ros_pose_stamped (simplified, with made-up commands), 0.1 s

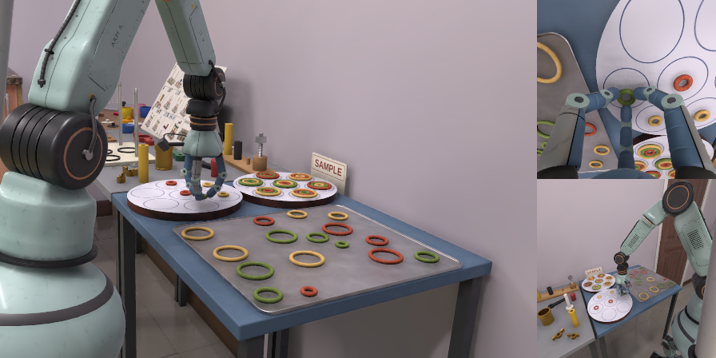R 354 184 54, 0 1 -100, 74 67 0, 24, tips 0 -20 146, 17 10 147, -18 10 146. Base. Camera -294 -832 419, 62 74 -26, 78 -63 5
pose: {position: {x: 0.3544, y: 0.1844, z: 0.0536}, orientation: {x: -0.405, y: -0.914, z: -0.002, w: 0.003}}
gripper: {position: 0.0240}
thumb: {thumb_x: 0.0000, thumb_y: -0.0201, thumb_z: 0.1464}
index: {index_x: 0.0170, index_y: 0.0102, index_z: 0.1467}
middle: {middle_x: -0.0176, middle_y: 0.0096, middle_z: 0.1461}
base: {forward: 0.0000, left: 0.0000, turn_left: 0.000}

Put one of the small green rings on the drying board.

pose: {position: {x: 0.3547, y: 0.1842, z: 0.0537}, orientation: {x: -0.405, y: -0.914, z: -0.002, w: 0.004}}
gripper: {position: 0.0094}
thumb: {thumb_x: 0.0000, thumb_y: -0.0185, thumb_z: 0.1456}
index: {index_x: 0.0134, index_y: 0.0087, index_z: 0.1454}
middle: {middle_x: -0.0143, middle_y: 0.0079, middle_z: 0.1445}
base: {forward: 0.0000, left: 0.0001, turn_left: 0.000}
